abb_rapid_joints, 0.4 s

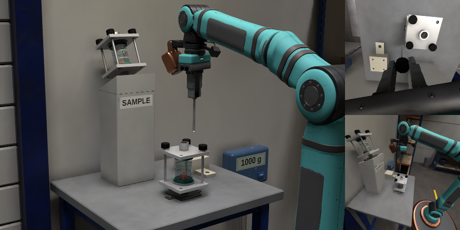R joints -16 -8 87 0 101 -23, 535 133 303, 1 0 -100, -63 78 -1, 24. Camera -888 584 529, 95 -25 -19, -26 -97 1
MoveAbsJ [-15.9,-8.2,86.7,-0.4,101.0,-23.3], vmax, fine, tool0;
g_MoveTo 24.2;

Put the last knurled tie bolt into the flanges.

MoveAbsJ [-27.1,-14.7,93.6,0.1,100.8,-48.9], vmax, fine, tool0;
g_MoveTo 0.0;
